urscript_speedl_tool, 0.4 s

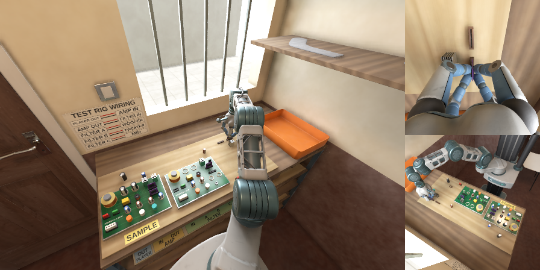R 174 658 770, 0 100 1, 32 -1 95, 11, tips 0 -15 156, 15 0 157, 0 16 158, -15 0 157. Base. Camera 714, 0 65 76, 100 0 0

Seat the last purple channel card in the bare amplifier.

speedl(in_tool([0.000, 0.000, 0.013, 0.00, 0.00, 0.00]), a=5)
rq_move(255)
set_thumb([0.000, 0.000, 0.000])
set_index([-0.003, 0.000, 0.000])
set_middle([0.000, 0.000, 0.000])
set_ring([0.000, 0.000, 0.000])
set_base([0.000, 0.000, 0.000])
